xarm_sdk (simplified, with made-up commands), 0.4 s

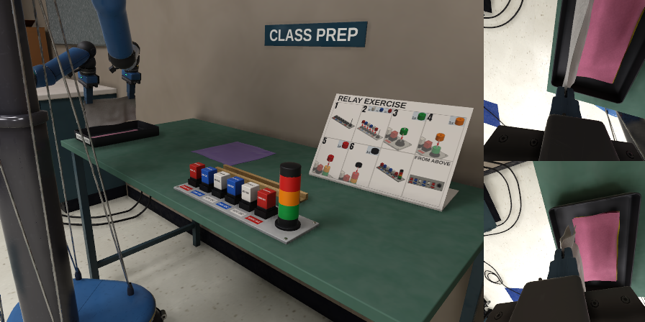R 651 -28 183, 14 16 -98, -63 -74 -21, 3. L 493 104 182, 13 16 -98, -63 -75 -21, 2. Base. Camera -1053 -748 436, 94 10 -31, 10 -99 1
right.set_servo_cartesian([651.4, -27.7, 182.5, -167.7, 0.0, -40.4])
right.set_gripper_position(23)
left.set_servo_cartesian([493.4, 104.5, 181.7, -168.0, 0.2, -40.3])
left.set_gripper_position(23)
base.move(0.0, 0.0, 0.0)

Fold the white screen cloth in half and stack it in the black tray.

right.set_servo_cartesian([652.5, -25.9, 181.9, -167.8, 0.0, -40.4])
right.set_gripper_position(29)
left.set_servo_cartesian([494.2, 106.1, 181.1, -168.1, 0.2, -40.3])
left.set_gripper_position(29)
